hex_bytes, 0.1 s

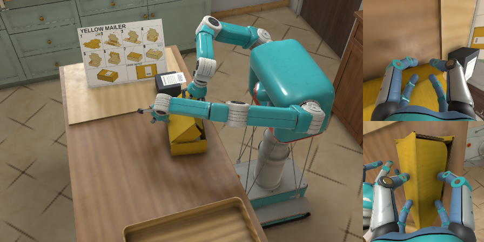R 22 1165 1173, -27 96 -2, 75 20 -63, 76, tips 0 -44 123, 44 0 124, 0 45 123, -44 0 123. L -123 1236 1178, -15 85 51, -74 -44 51, 37, tips 0 25 123, 25 0 123, 0 -25 123, -25 0 123. Base. Camera 1329, -1 73 68, 100 2 0

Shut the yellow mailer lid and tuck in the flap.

81181482F83C7C4801676800800800800800800800800800800800800800800800800800800B5C800800800800800800800800800800800800800800800
